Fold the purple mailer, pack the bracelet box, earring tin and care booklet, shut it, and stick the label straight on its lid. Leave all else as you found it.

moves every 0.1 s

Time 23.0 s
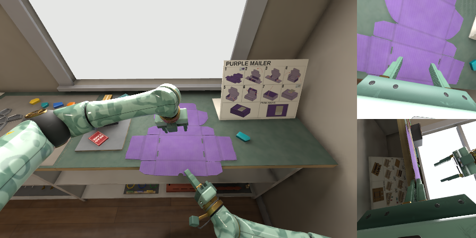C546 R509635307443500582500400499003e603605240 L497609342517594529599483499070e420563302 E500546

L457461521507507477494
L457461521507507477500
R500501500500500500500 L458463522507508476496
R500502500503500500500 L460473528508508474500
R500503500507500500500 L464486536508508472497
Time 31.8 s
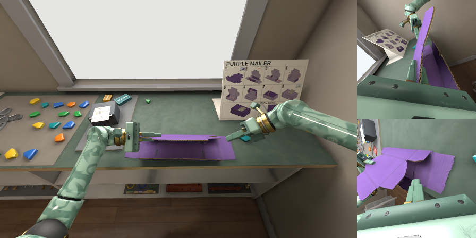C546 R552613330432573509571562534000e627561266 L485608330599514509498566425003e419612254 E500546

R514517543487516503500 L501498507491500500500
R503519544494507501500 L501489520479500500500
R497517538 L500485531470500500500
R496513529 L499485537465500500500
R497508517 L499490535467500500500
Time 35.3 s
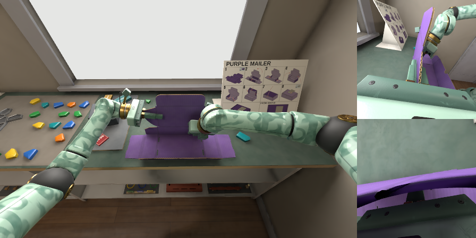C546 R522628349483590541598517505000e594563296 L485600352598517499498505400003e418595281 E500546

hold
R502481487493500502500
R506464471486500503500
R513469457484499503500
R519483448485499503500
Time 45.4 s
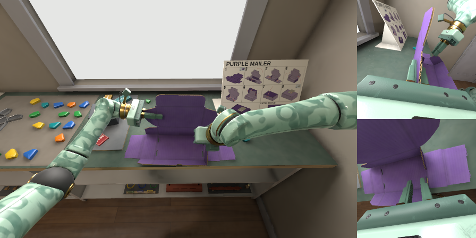C546 R525612327486586549599516501020e602543295 L485600351598517498497505400003e418595281 E500546

R507493503538504495507
R507492503538505495500e490548498
R507492502538505495507e494567487
R509493500537506494500e497572476
R510497498535506494500e497562472
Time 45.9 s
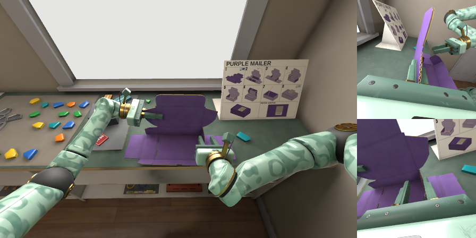C546 R529609329497542591600505501034e598570290 L485600351598517498498505400003e418595281 E500546

R506509497522503496500e497542477
R502520497509501498500e498525485
R501516499e498512492
hold
hold
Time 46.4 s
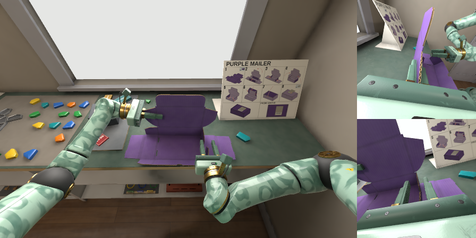C546 R531614328503516599600500497034e597583283 L485600351598517499498505400003e418595281 E500546

hold
R500510498502500499500e499509494
R500520496504500499500e497517489
R500524496
R500521499
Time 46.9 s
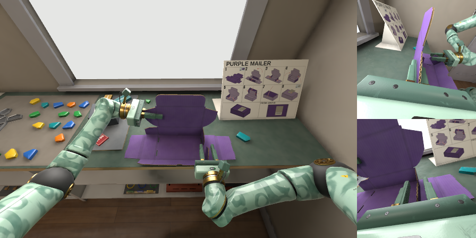C546 R531620327503512599600499497034e596587280 L485600351598517499498505400003e418595281 E500546

R500513506499500500500e500506494
R500505512497500500500
R501502513493500500500
R501502512490500500496
R501504512488501500500
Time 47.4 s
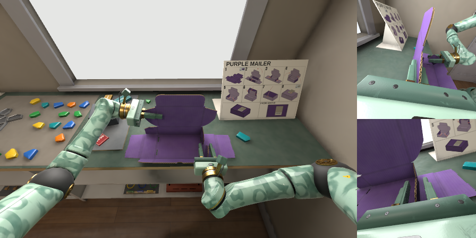C546 R531624332502522598600500498033e597586281 L485600352599517499498506400003e418595281 E500546

R501506513486501500494
R501508513485501499500e501486511
R501510512484501499497e499485512
R501513510483501499500e499486511
R501514508483501499488e498488509
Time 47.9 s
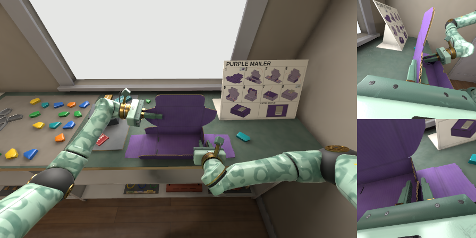C546 R531627337502549587600500498024e598578286 L485600352599517500498506400003e418595281 E500546

R500511506489501499500
R501508504497501499488
hold
R502506501
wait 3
L500500500500500500500
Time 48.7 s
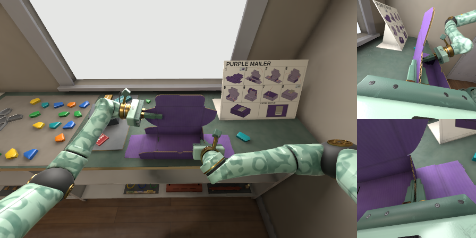C546 R530629339502558581600500497003e598576288 L485600352598517499498506400003e418595281 E500546

hold
hold
hold
L500500501500500500500
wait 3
L500500500500500500519
hold
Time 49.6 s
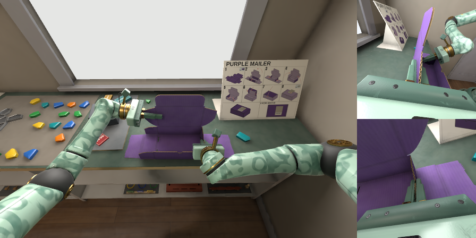C546 R530629339502558581600500497003e598576288 L485600352599517500499507400017e418596281 E500546

hold
hold
L497500501499501502500
L486498500498501508500
L473495500499501515500
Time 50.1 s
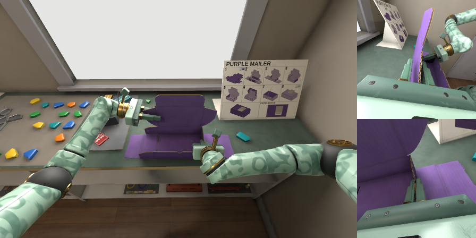C546 R530629339502558581600500497003e598576288 L482599352597522499498506400022e415594281 E500546

L459492500500501522500
L451493502497499525497
L456501506487491520500
L467511510478483512495
L480517511473479505500
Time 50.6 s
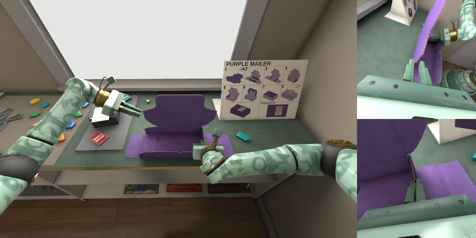C546 R530629339503558581600500497003e598576288 L462598353585553501506492400014e400582283 E500546

L488519512471477501496
L494520512471476499500
L499520512472475499500
L505520512471475499500
L509520512471475500491
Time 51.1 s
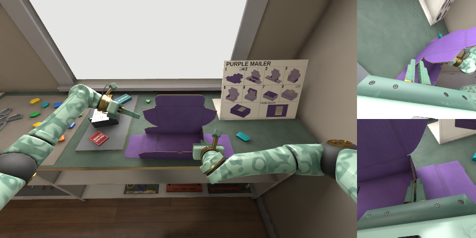C546 R530629339503558581600500497003e598576288 L457610360582557508548440436009e401581284 E500546

L513521512471475500500
L515524509474477499500
L521534501482485499500
L521539491491492500500
L510525481498497501500
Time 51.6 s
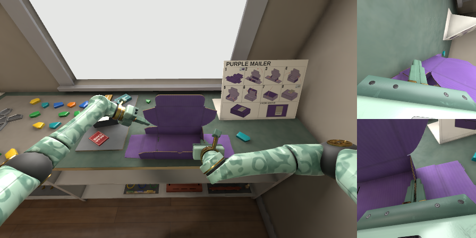C546 R530629339503558581600500497003e598576288 L466624363579561511561423481000e408585285 E500546

L498508476503499503500
L495501476506499504500
L499500478507499506500
L505500480507497510500
L511500480507496514500
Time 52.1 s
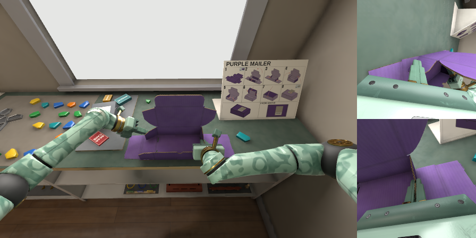C546 R530629339502558582600500498003e598576288 L466628351573566519569431478000e396588273 E500546

L519499482506495518500
L524499486504493520500
L525499493504491521500
L523499499504491521500
L521499505503492519500
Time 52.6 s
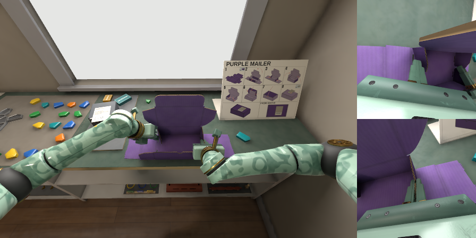C546 R530629339502558582600500497003e598576288 L478628343538585536592466484000e401587279 E500546

L520499510502493516500
L518499514500495511500
L514500515500497506500
L508500510
hold
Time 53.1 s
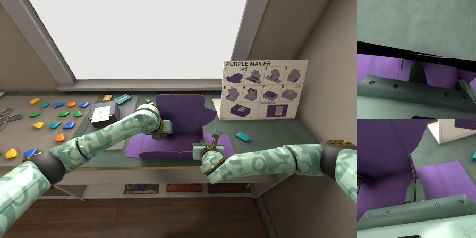C546 R530629339503558582600500497003e598576288 L486628349519590540598483491000e415586288 E500546

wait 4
L500501501
hold
hold
L500497499498500500500
L497480486492501499500
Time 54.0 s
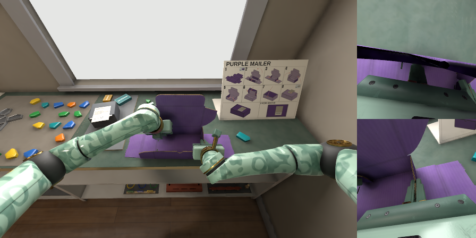C546 R530629339503558582600500497003e598576288 L486628348520590539598483491000e415586289 E500546

L493463470485501497500
L483468456482500497500
L474483447482501498500
L469494444482501498500
L468502448483501498500
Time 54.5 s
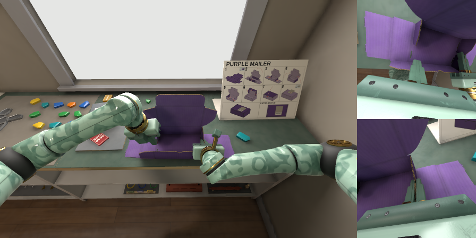C546 R530629339503558582600500497003e598576288 L476615325524596511597476496000e400577286 E500546

R501506500500500500500 L474525465487501498500
L480543485493500499500
L487533504497500500500
L491512516
L496501520
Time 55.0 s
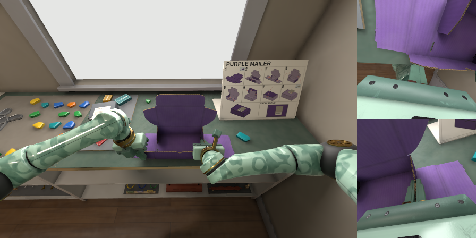C546 R530629339503558582600500497003e598576288 L466628318526597499597474499000e393581277 E500546

L500500521
L505500522
R501506500 L510500521
L518500518
L523501514
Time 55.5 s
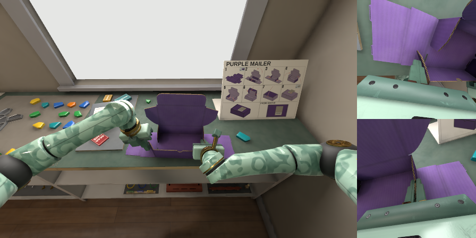C546 R531629339504558581600500496003e598576288 L469628329526597499597474499000e401581284 E500546

L524501510
L523501505
L522500498
L521500493
L519500488
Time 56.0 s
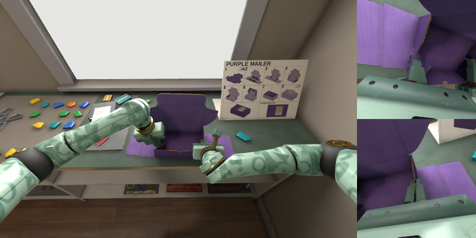C546 R531629339503558582600500496003e598576288 L481628331525597499597475499000e410582289 E500546

L515500486e506507498
L509500491e503506498
L503496497
L499474502
L495451505500500499500
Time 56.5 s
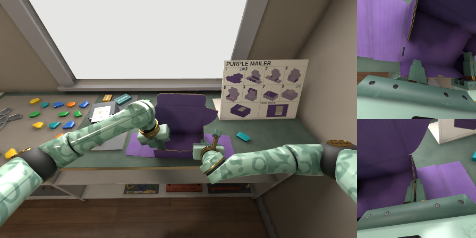C546 R531629338503558582600500496003e598576287 L486623327526597500597474499000e411581290 E500546

L481450509504501496500
L465461514508502492500
R501506500500499502500 L452473518510502489500
R502506500500499504500 L446483519512502488500e457504462
R502506500500500506500 L444494518513502488500e461509455
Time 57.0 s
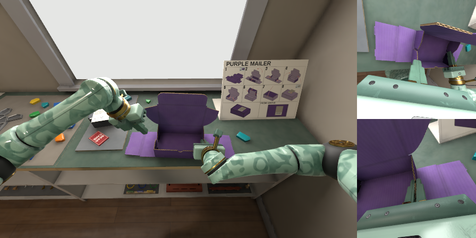C546 R531629339501558582600503497003e599576287 L467604334541590513591460491000e392574281 E500546

R502506500500500506500 L444503516512502488500
R502506500500500506500 L450509514511502490500
R502506500500500506500 L458511512510502492500
R502506500500500506500 L467509509508501493500
R502506500500499505500 L475507507505501495500
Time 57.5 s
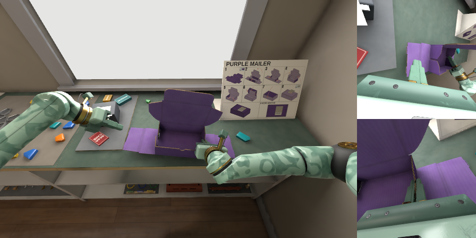C546 R531629339495557582599514497003e602575285 L442607341557577528582447479000e379577262 E500546

L487504504503500498500
R501506500500500501500
hold
R501506500
hold
hold
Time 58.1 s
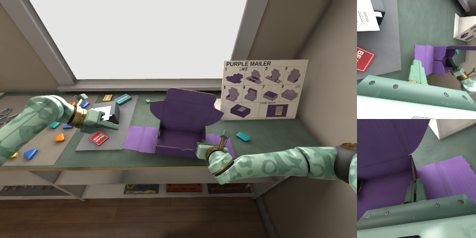C546 R532629339493557582599517497003e603575285 L438608342559575530581446477000e378577260 E500546

hold
L501500500
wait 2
L499513502499501500500
L498526504499502500500
L498534506500502500500
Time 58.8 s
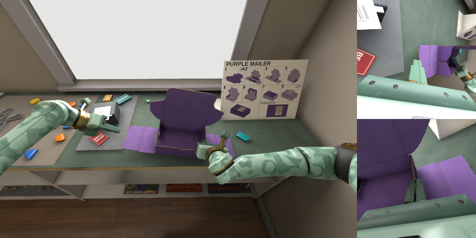C546 R532629339493557582599517496003e603575285 L438614343559575528580445476000e380580260 E500546

L499535506500502500500
L507533503
L516526501
L520514499e511513501
L520500499
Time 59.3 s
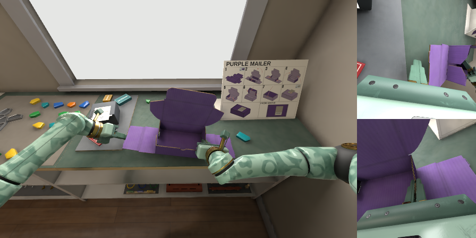C546 R532629339493557582599517496003e603575284 L444628344560575527580445475000e386588261 E500546

R500506500500499499500 L516484500501500500500
R500506500500499497500 L514472501502500500500
R499506500500499495500 L516468501504499500500
R499506500500500493500 L521471500506499502500
R499506500500500492500 L526476500507497508500
